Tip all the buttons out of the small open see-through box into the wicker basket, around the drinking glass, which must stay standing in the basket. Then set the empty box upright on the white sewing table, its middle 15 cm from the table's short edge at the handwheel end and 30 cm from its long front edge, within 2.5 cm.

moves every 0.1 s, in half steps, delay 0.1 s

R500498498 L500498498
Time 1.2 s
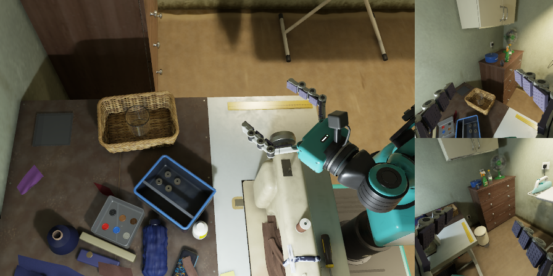C564 R697695446410520540544542579116e728618349 L536663347433518572571488569116e663623356

L491504493498498498500
L475512486494496496500
L452524474489490493500
L431536463485486491500
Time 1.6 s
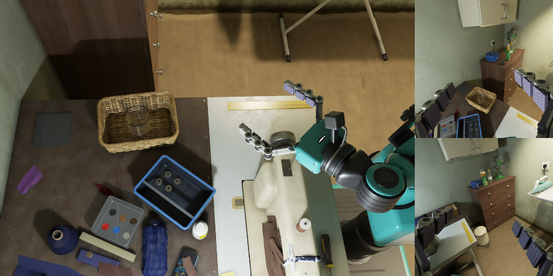C564 R697695446410520540544542579116e728618349 L533664346433520571570488570116e662623356

L414548455481484487500
L404556450479482486500
L395564446479480484500
L391568445479480484500
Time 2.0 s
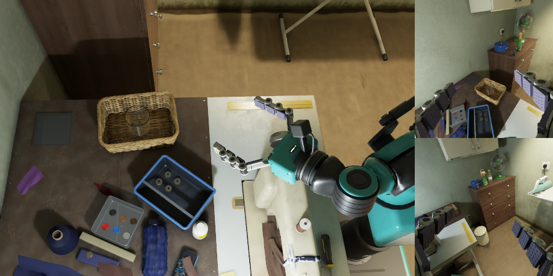C564 R697695446410520540544542579116e728618350 L519672339429531563564491577116e654620349

R502496498 L391570445481480483500
L391572445481482485500
L393574444483484485500
L395576446485484485479
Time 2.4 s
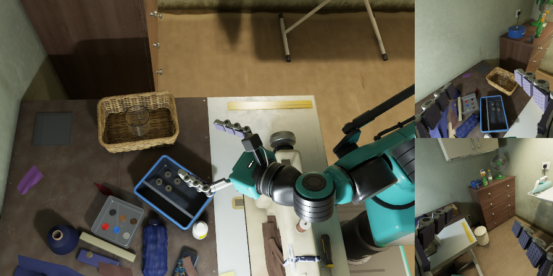C564 R697694446410520540544542579116e728618349 L499686330426544551554495584116e634618338

L395578446485486485500
L398580448487486487460
L400582448487488487465
L401584448489488489466
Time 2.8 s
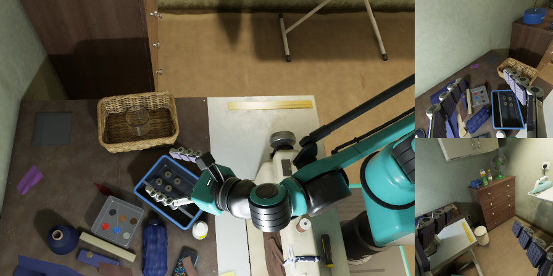C564 R697694446410520540544542579116e728618349 L484697323426552543548497587074e620619332

L404584450489490489500
L404586450491490491468
L408586453493492491500
L414584455493492491500
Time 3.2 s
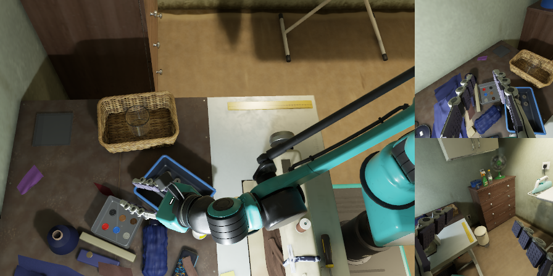C564 R697694446410520540544542579116e728618349 L468712315428559536544499590031e602626326

L423578460493492493500
L431570463496494494500
L441560471496496496500
L452550474498496496500
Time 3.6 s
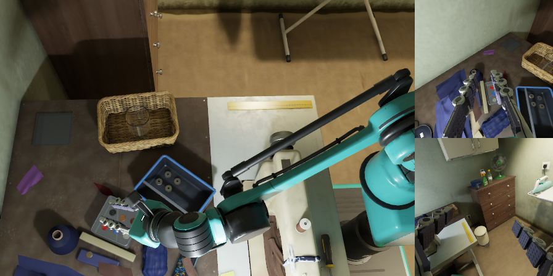C564 R697694446410520540544542579116e728618349 L454725308429563532541499591030e587635320

L466534481
L483518487
hold
hold
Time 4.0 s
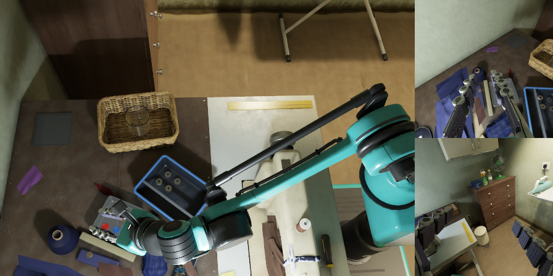C564 R697694446410520540544542579116e728618349 L449731306430564530539499592030e580642318

hold
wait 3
L504494498
L504492498
hold
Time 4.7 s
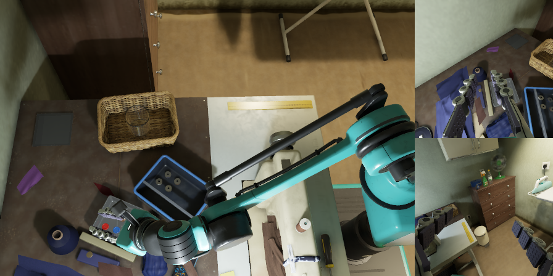C564 R697694446410520540544542579116e728618349 L449731306430564530539500592030e580642318

hold
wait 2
R502504498e500506500 L502502500
R502514498e500516500 L502512500e498516500
R502528498e500530500 L502526500e498530500
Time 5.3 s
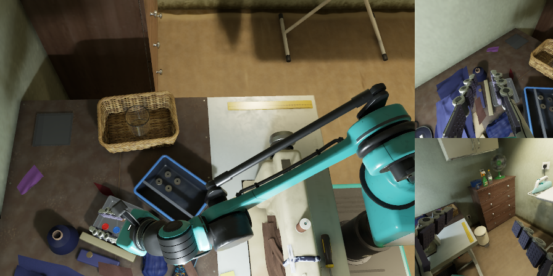C564 R697695446410520540544542579116e728618349 L449731305430564530539500592030e580642318

R502540500e500542500 L502538498e498544500
R502552500e502552506 L502550498e498554500
R504564500e505556512 L502562498e494560498
R504562498e505556512 L502560500e494560498
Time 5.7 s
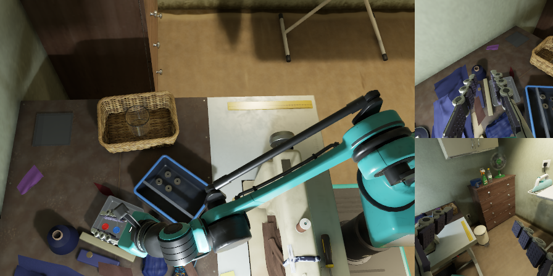C564 R697701446410520540544542579116e729624350 L449737305430564530539500592030e580648318

R504558498e502556506 L502556500e496558500
R502554498e500556498 L502552500e498556500
R502554498e500554500 L504552498e498556500
R502550498e500554498 L504550498e498556500
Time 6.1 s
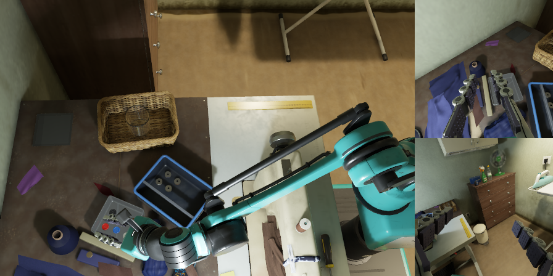C564 R697711446410520540544542579116e729633352 L449747306429564530539500592030e579657318

R502552500e500556498 L502552498e500556500
R502550500e498554496 L502548498e500556500
R502552500e500554498 L502550498e498556500
R502552498e500554500 L502550500e498556500
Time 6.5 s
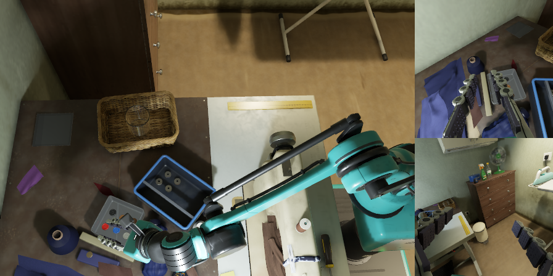C564 R697720446410520540544542579116e729642352 L449756305429564530539500592030e579666318

R504552498e500554498 L502552500e498556500
R502552498e500554498 L502550500e498556500
R502550500e498554496 L502548500e500554500
R502550500e498554496 L502548498e500554500
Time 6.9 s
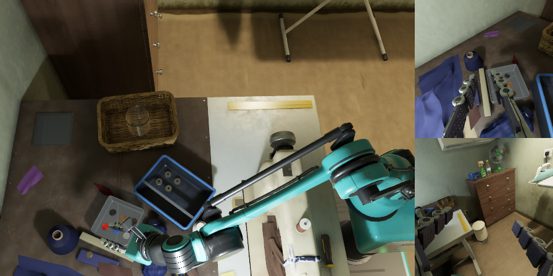C564 R697729446410520540544542579116e729651352 L449765305429564530539500592030e579675318

R502550500e500554498 L502550498e498554500
R502548498e498554496 L502548498e500554500
R502548498e498554494 L502546500e500554500
R502542498e495554486 L502540500e504552502
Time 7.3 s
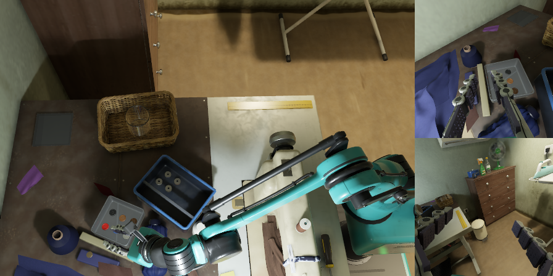C564 R697739446410520540544542579116e729662351 L449775305429564530539500592030e580686318

R504532498e495544486 L502530500e504542502
Re497528490
hold
hold
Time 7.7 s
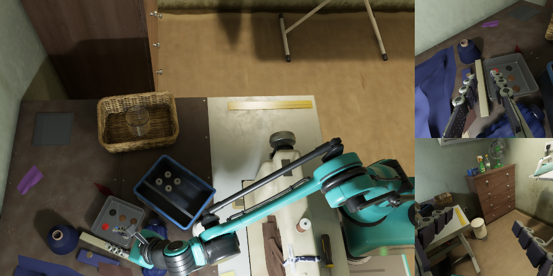C564 R697744446410520540544542579116e728667349 L449780305430564530539500592030e580691318

R502500500
hold
hold
L490514503
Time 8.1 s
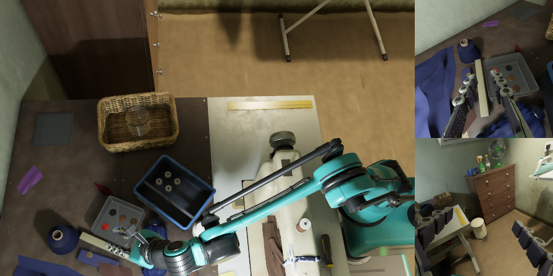C564 R697744446410520540544542579116e728667349 L449780305430564530539500592030e580691318

L479530510
L469544515
L467550515
L471546512
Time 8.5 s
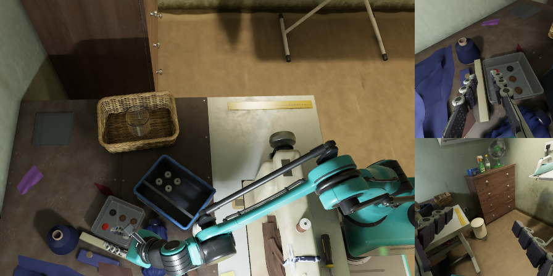C564 R697744446410520540544542579116e728667349 L446784307429564530539500592030e577694318

L477540510
L483532507
L488524505
L494514502
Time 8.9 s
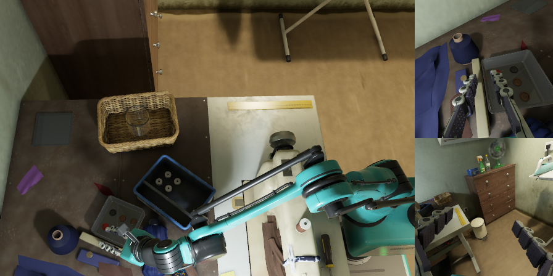C564 R697744446410520540544542579116e728667349 L441791309430564530539500592030e572700317

hold
hold
L502496498500498500470
hold
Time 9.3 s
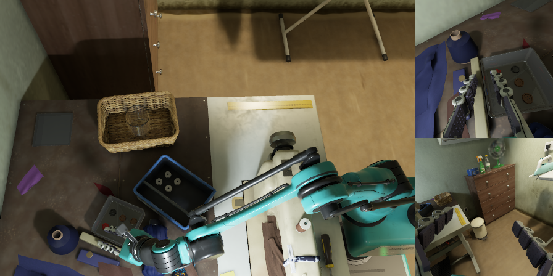C564 R697744446410520540544542579116e728667349 L441794309429564530539500592030e571701317

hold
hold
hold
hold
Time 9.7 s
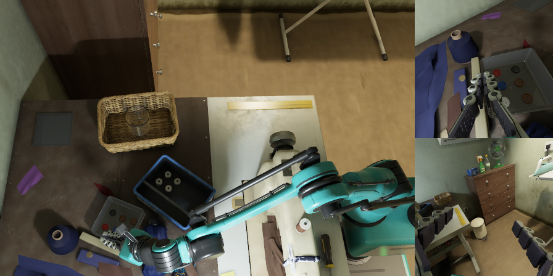C564 R697744446410520540544542579116e728667349 L441794309429564530538500592002e571701317

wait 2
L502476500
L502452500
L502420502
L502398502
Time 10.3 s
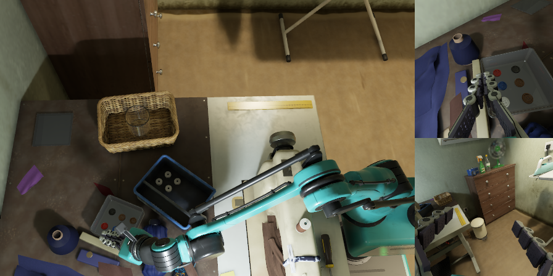C564 R697744446410520540544542579116e728667349 L440790309429564530538500592003e572700318

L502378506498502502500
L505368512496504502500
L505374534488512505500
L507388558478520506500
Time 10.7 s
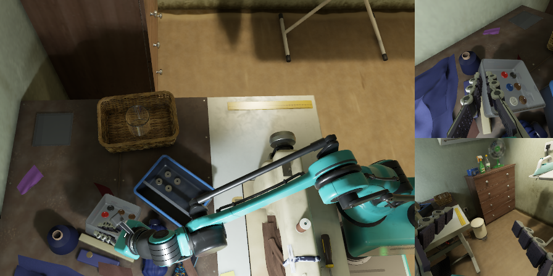C564 R697744446410520540544542579116e728667349 L441771310430565529540501592009e578692320

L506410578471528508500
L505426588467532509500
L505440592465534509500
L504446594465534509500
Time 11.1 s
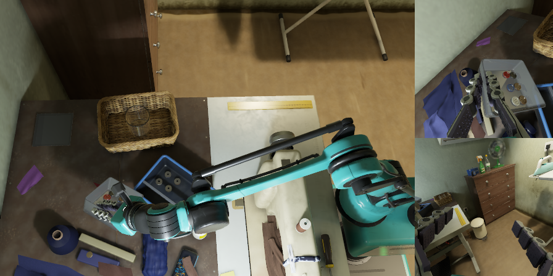C564 R697744446410520540544542579116e728667349 L441757323432567529553517583009e584686326

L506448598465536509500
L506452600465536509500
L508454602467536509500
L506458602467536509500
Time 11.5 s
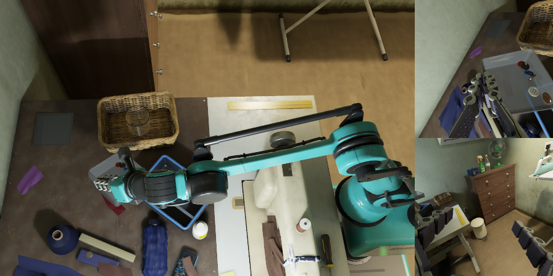C564 R697744446410520540544542579116e728667349 L442749339434570528566536566002e587683332

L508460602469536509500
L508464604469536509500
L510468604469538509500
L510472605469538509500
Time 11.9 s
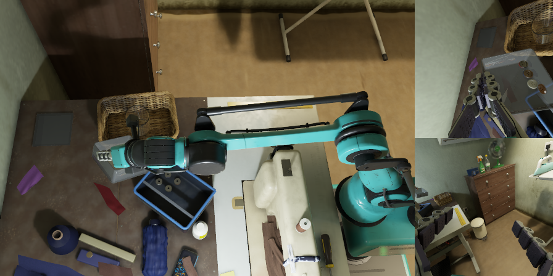C564 R697744446410520540545542579116e728667349 L443743356437572528576549543002e589681338

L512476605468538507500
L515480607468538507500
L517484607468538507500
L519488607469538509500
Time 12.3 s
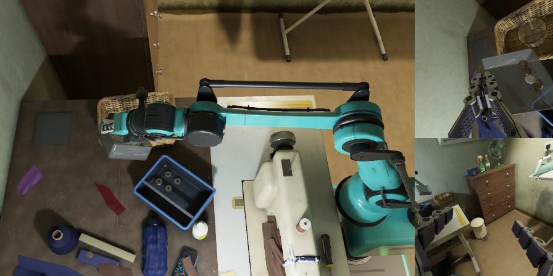C564 R697744446410520540544542579116e728667349 L445740374440575528580558516002e589682344

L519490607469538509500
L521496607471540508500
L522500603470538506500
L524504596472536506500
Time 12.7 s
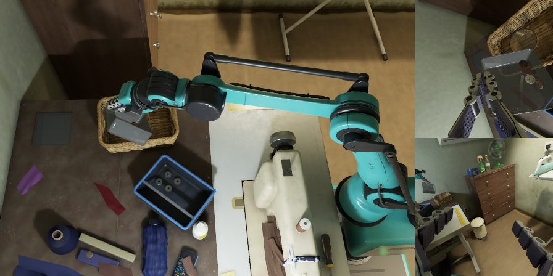C564 R697744446410520540544542579116e728667349 L447740391443577527578562488002e588683350

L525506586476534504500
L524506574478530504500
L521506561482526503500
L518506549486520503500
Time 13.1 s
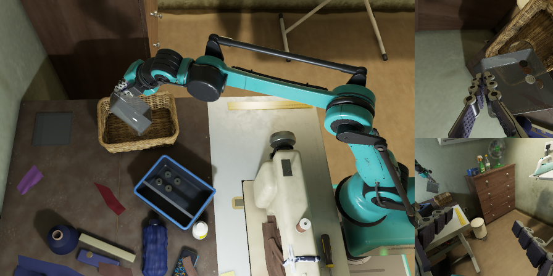C564 R697744446410520540544542579116e728667349 L451741406445580526572560465002e587684355

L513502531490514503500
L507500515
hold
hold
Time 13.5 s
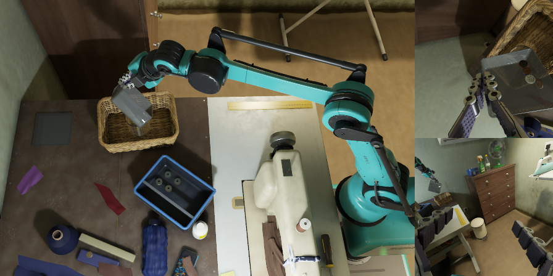C564 R697744446410520540544542579116e728667349 L452742411446580526568559456002e587685357

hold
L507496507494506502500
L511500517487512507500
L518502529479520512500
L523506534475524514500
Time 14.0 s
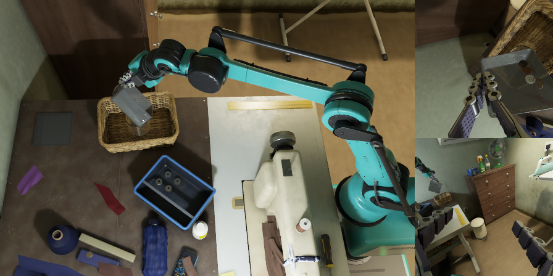C564 R697744446410520540544542579116e728667349 L453743412446580525566559453002e587685358

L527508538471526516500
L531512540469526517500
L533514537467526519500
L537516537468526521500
